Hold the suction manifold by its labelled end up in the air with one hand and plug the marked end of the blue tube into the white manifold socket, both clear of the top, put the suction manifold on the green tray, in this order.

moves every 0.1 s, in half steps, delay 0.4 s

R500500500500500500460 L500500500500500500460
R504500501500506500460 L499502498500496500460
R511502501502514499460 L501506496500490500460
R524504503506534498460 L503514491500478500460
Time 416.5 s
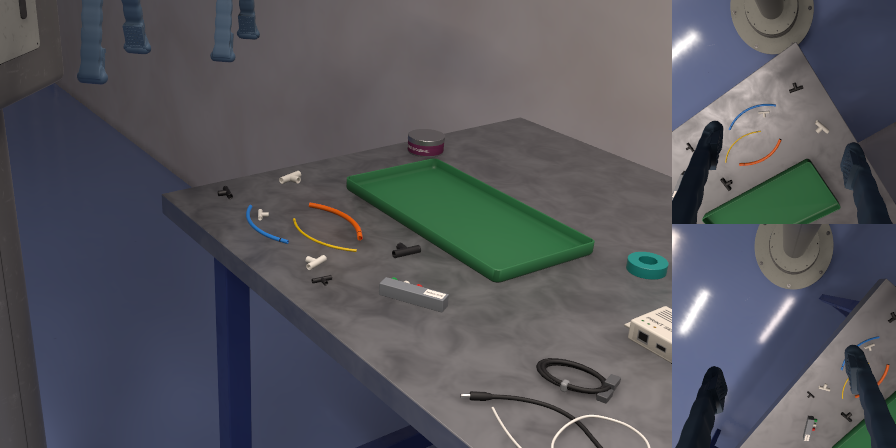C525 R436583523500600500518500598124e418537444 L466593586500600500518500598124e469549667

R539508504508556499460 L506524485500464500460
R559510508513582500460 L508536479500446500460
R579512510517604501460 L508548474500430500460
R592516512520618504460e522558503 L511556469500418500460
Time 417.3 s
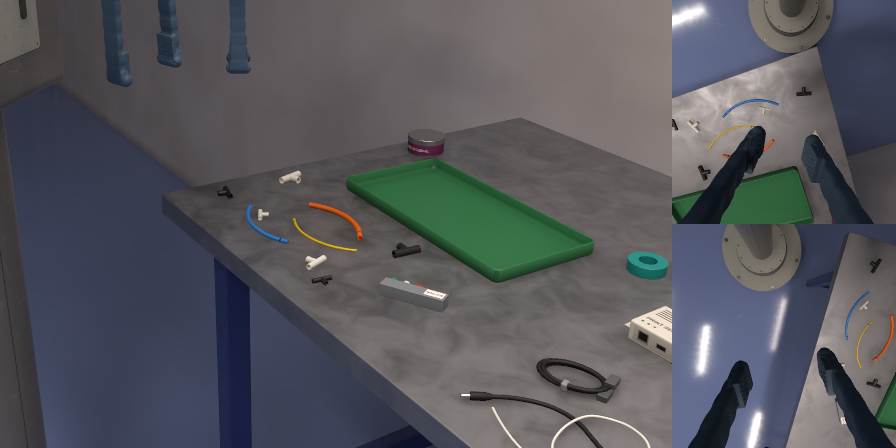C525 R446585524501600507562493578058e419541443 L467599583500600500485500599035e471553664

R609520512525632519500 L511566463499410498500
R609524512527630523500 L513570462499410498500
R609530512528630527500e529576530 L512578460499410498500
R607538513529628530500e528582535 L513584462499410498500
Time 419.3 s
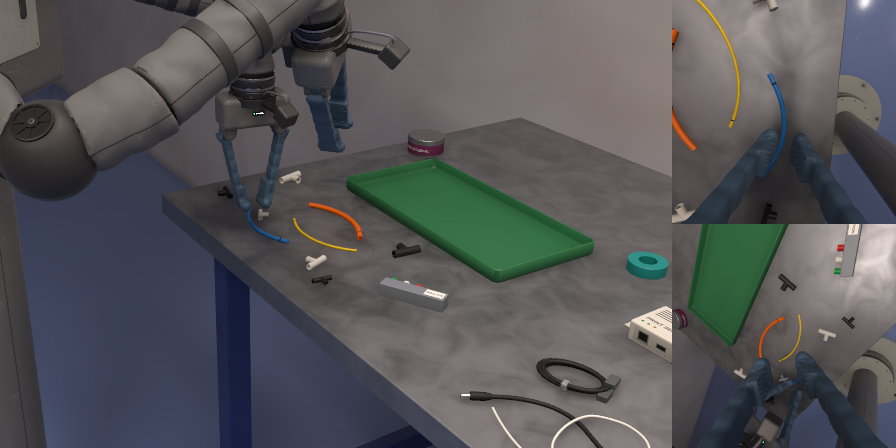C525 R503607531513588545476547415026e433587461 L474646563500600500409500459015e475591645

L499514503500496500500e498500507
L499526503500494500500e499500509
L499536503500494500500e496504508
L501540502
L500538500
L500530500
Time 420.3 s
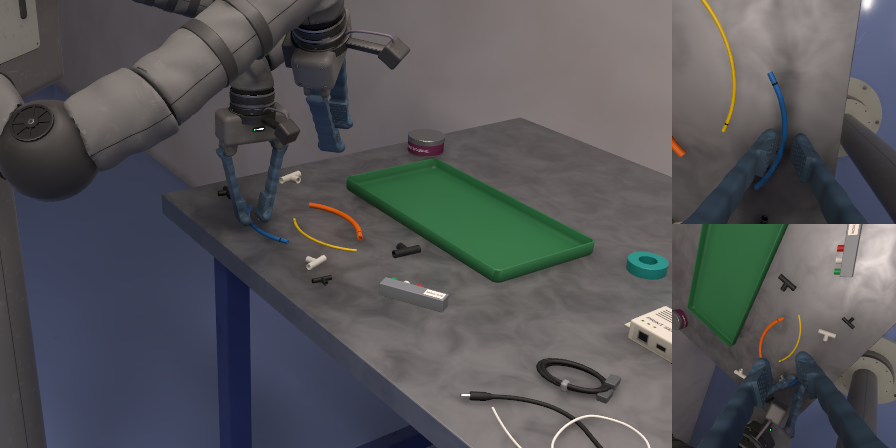C525 R503607531513588545476547415026e433587460 L474653563500600501410500456015e474593646

L500504500500500500493
L500504500500500500493
L500504500500500500493
hold
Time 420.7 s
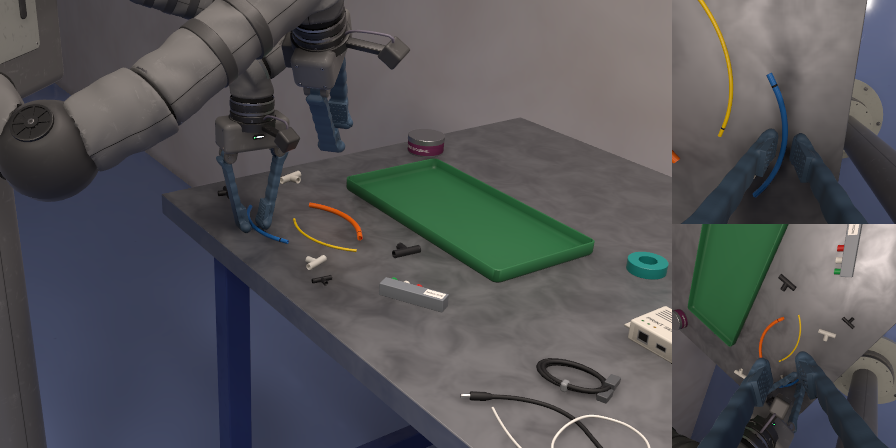C525 R503607531513588545476547415026e433587460 L474655563500600500410500456015e474593646

L500504500500500500494
hold
hold
L500502500500500500495
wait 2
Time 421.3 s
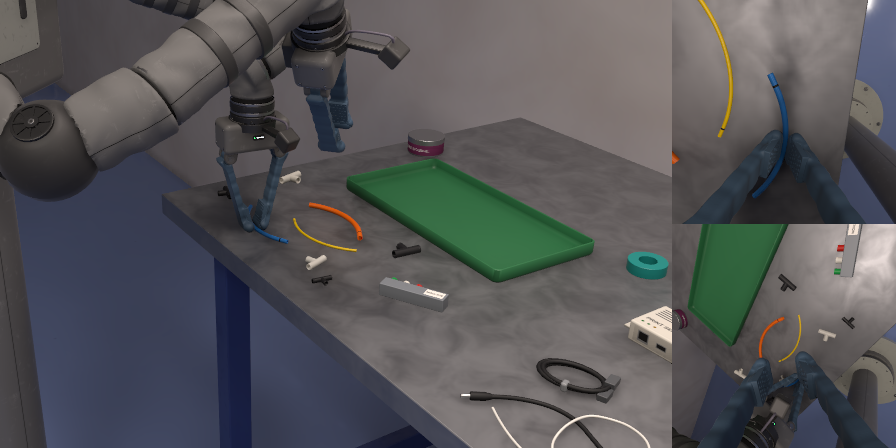C525 R503607531513588545476547415026e433587460 L474655563500600500410500456005e473594647

hold
hold
L500472500
L502440499497498499500
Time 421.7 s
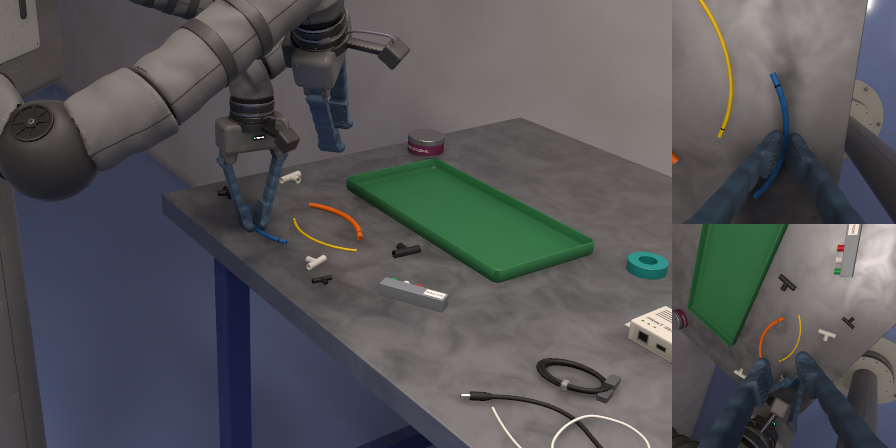C525 R503607531513588545476547415026e433587460 L474655563500600500410500456003e473594647

R501500502 L513396494487488498500
R501500504 L527370487474476498500
R504500511 L549370477461466498500
R506500517 L568384469451458499500
R508500525 L580416463446454501500e471542545
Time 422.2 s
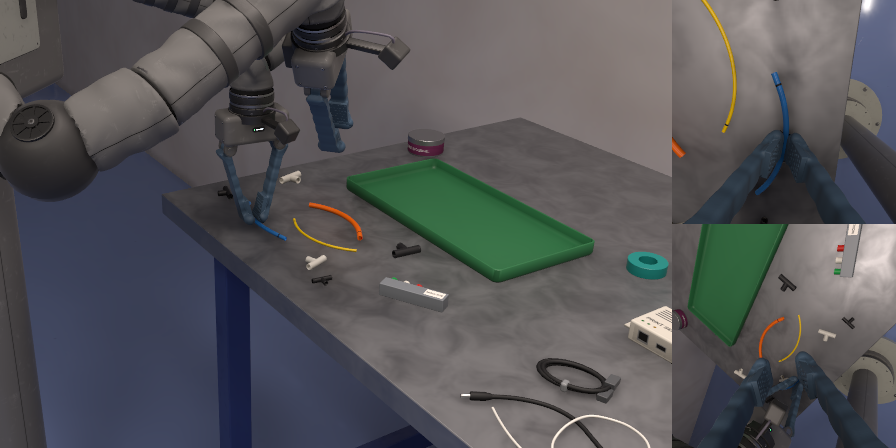C525 R503607531513588545476547415026e433587461 L474648563501600498411500454003e474590647

R508500529 L586442461442452504500
R509506535 L585464463446456507500
R511514539 L580474467452462507500
R511522540 L561482475466474505500
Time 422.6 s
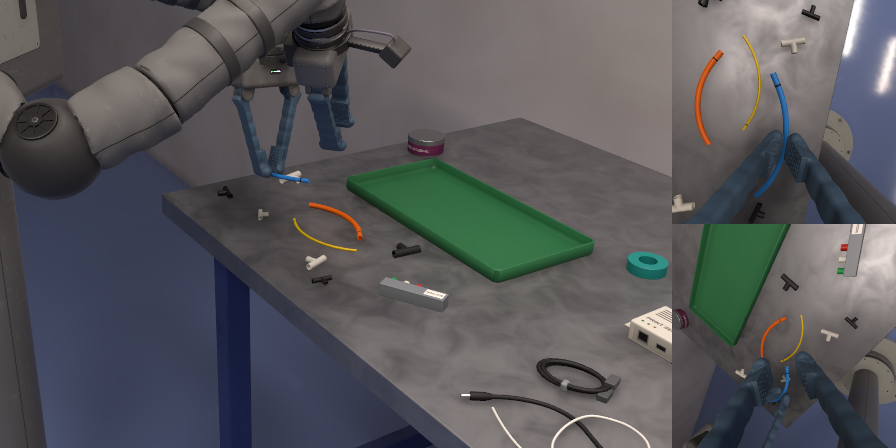C525 R504607533513588545476547415026e434586462 L483629559504597476422488439003e473589654

R511526540 L541488484
R508524531 L522494491
R506520523
hold
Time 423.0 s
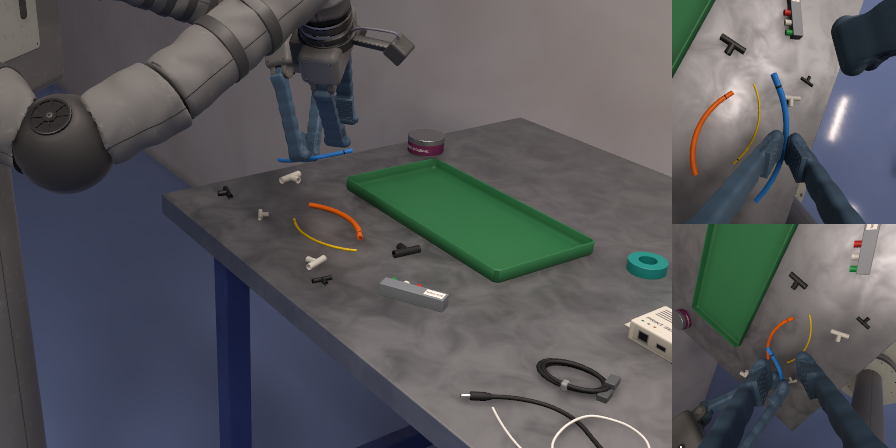C525 R505608539513588545476547415026e436587466 L495623553508588453437468429003e467598658

hold
hold
hold
hold
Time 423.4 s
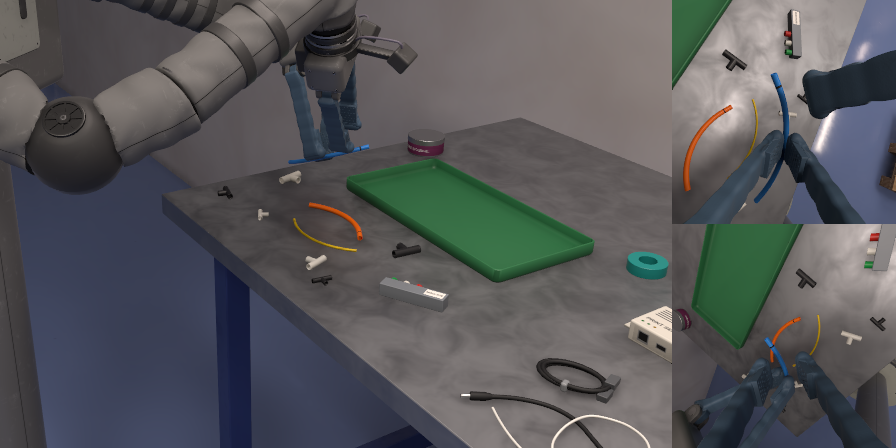C525 R506612544513588545476547415026e437589469 L498623552509586450439465429003e467599658

hold
R501502502499496492500
R500506506498490482500
R499512511494484470500
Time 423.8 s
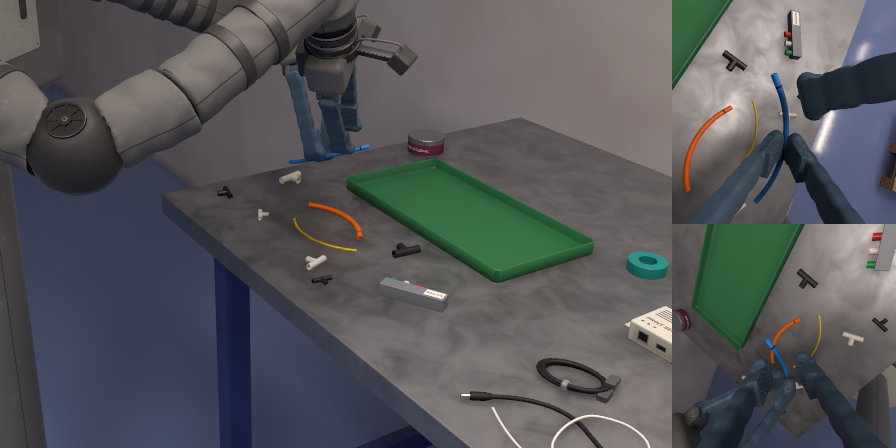C525 R507612544513588545476547415026e437589469 L498623552509586450439465429003e467599658

R499516515494480462500
R502522518492480458500
R503526522493480460500
R507528521494484470500e484540501
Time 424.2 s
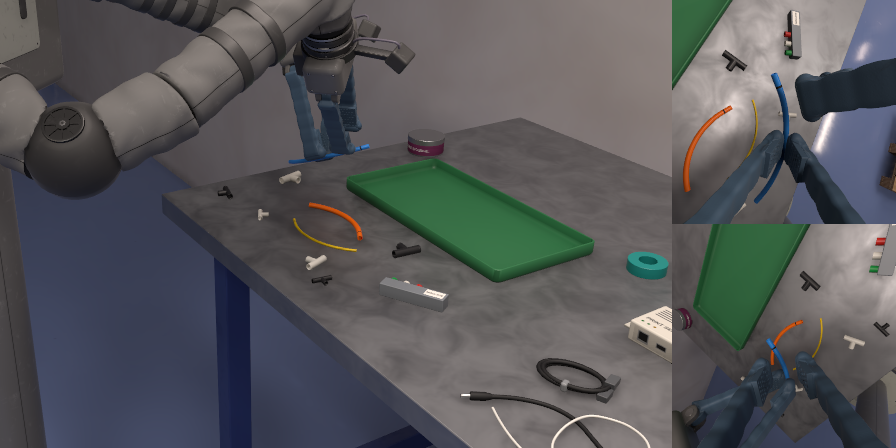C525 R507612544516588545481548414026e436590469 L498623552509586450439465429003e467599658

R506526519496490480500
R507522515
R505518509
R506510504
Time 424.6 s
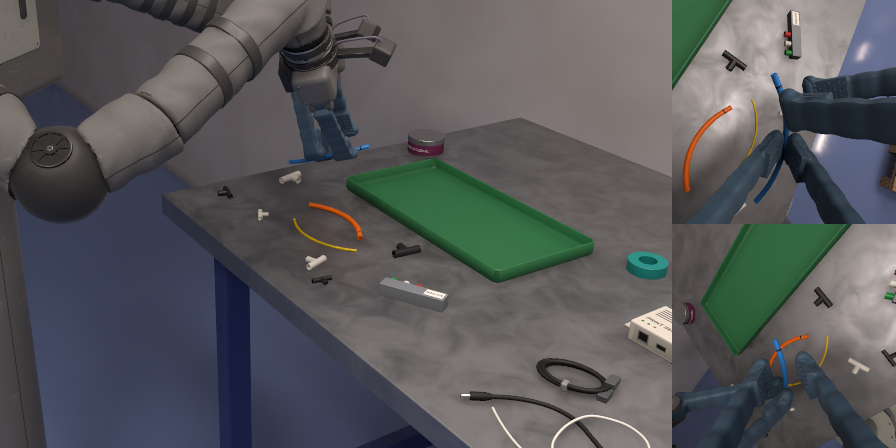C525 R507616548531584544502546411026e432597466 L498623552509586450439465429003e467599658

hold
R501502502
hold
hold
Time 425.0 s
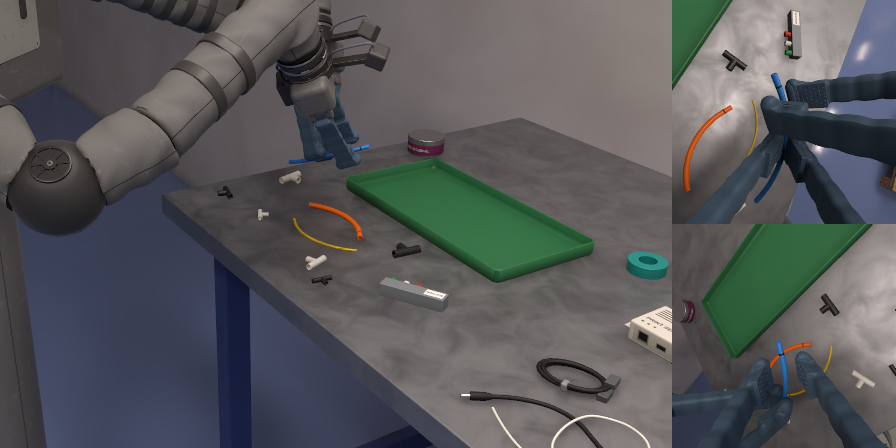C525 R508619549534583544506545411026e432600468 L498623552509586450439465429003e467599658

R500500500500500500474
hold
hold
hold
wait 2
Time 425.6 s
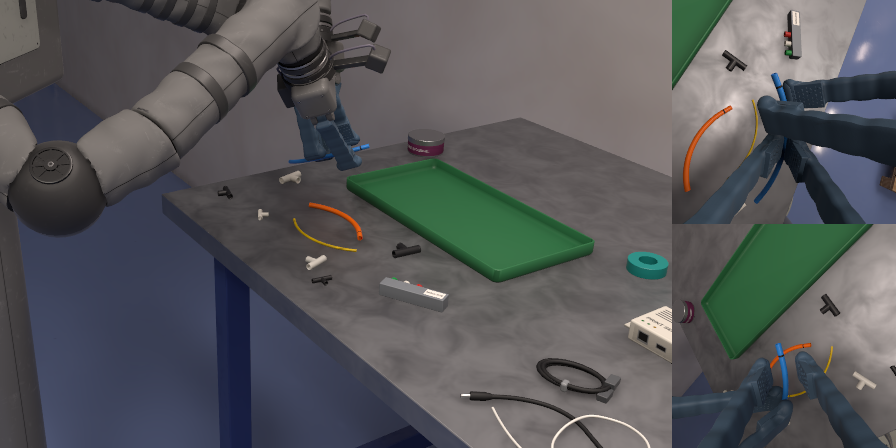C525 R508620550534583544506545411026e432600468 L498623552509586450439465429003e467599658

hold
hold
L500500500500500500533
hold
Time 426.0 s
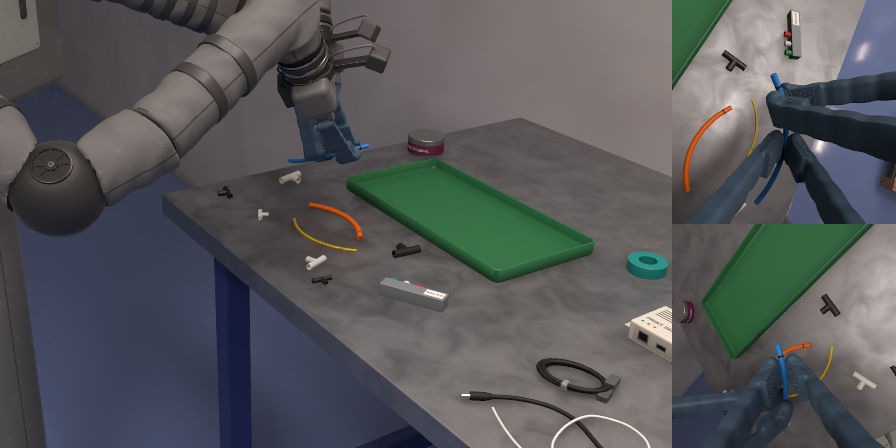C525 R508619550534583544506545411005e432600468 L498623552509586450439465429003e467599658

hold
hold
hold
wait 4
L501498502
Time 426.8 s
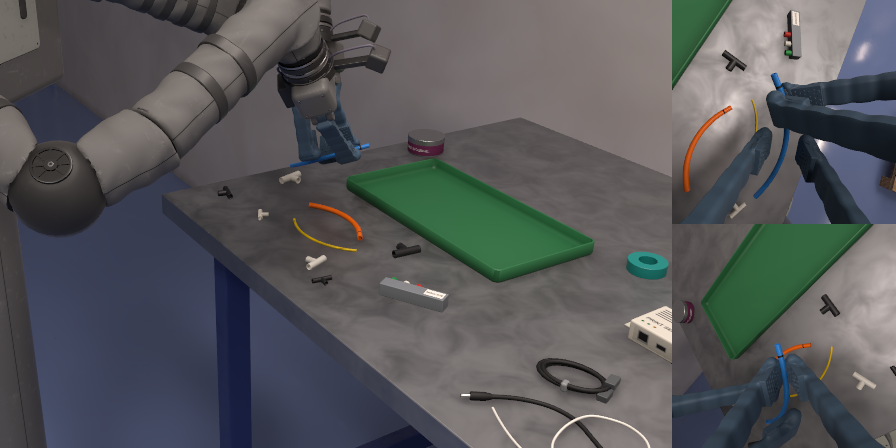C525 R508619550534583544506545411005e432600468 L498623552509586450439465429036e467600658

L499494504
L500488506
L497480511
R497500499 L497470518
R489500493 L497464522
R477500487501502502500 L496462525502502499500
R461500479501508504500 L496466520504512492500
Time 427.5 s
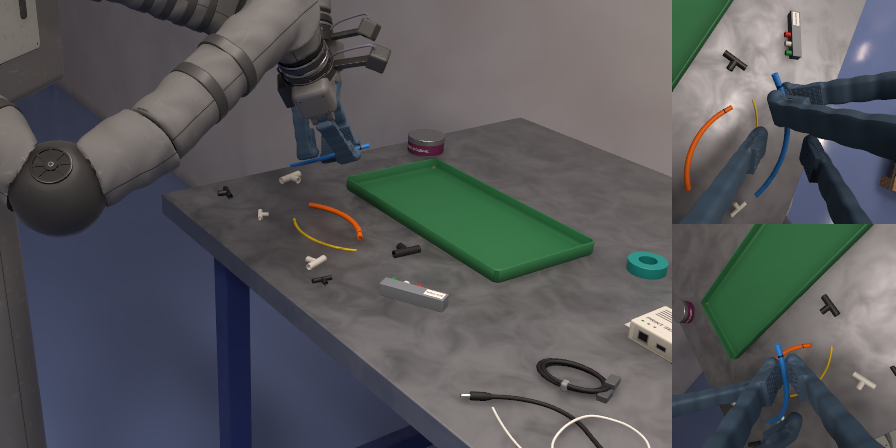C525 R508619550534583544506545411005e432600468 L498622553509586450439465429036e467599658

R446500471504514505500e468506454 L498476513507526483500
R436500464504520507500e462504443 L500486506511546471500
R427500459508526510500e455506441 L506496498517568456500
R425502457508530512500 L513502483524588446500
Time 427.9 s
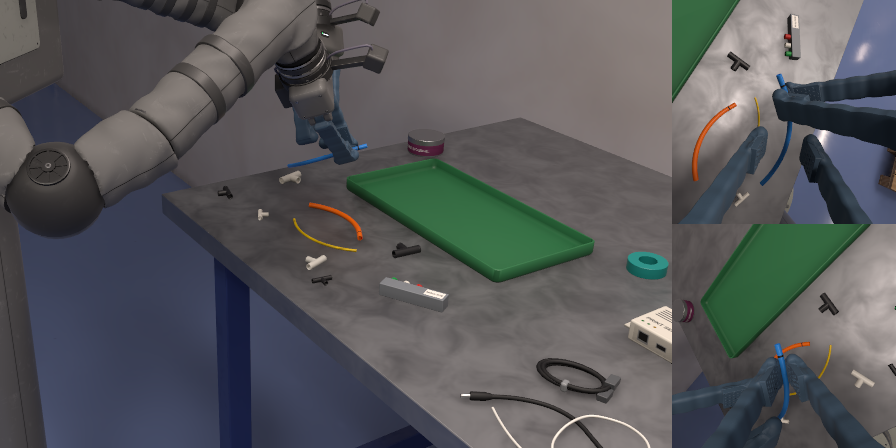C525 R506619548534583544505545411005e430601466 L497616556509586450438466429036e468595661

R425502457508534512500 L527508466528602438500
R424502456508534512500 L541514444532610437500
R424500456508534512500 L556518427534614438500
R425500457510534511500e449502449 L566522413537616439500e543446400
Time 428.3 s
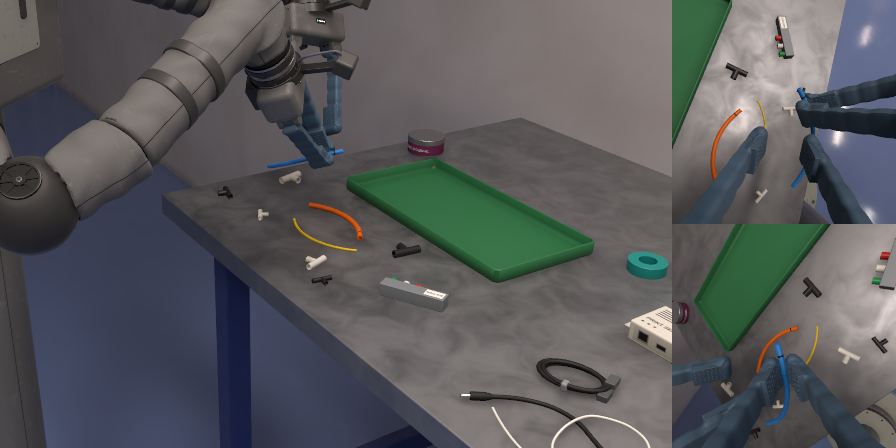C525 R498619544536583542496547412005e425601459 L497614557511587452422478442036e469591662

R427500459510534511500e449496449 L572524405537616441500
R435500463510534511500 L573528402538618443500
R444500470510534511500 L574536400541618444500
R458500476512534511500 L574546400542620448500
